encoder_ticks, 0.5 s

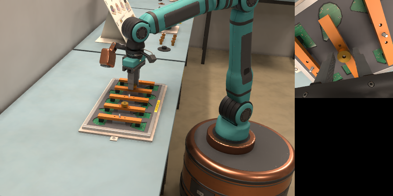R joints -37 5 99 0 76 58, 572 387 59, 0 0 -100, 35 94 -1, 36. Camera 462 1683 647, 4 -90 -44, -100 -7 6
1625,2105,3179,2047,2910,2704,36

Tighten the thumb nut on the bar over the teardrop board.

1624,2103,3182,2047,2904,1941,36
